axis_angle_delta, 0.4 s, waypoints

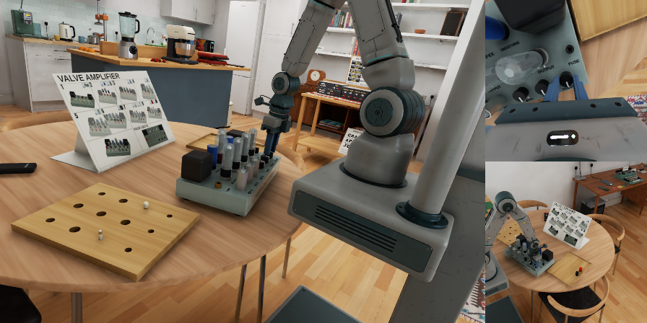R 405 -52 821, 7 1 -100, 7 -100 0, 26. Base. Camera -99 772 1128, 56 -75 -35, -77 -63 13

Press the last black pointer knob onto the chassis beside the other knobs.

position: 0.0 0.0 0.0; rotation: -0.44 -0.84 -0.33 0.2; gripper: 3.7
base: 0.0 0.0 0.0
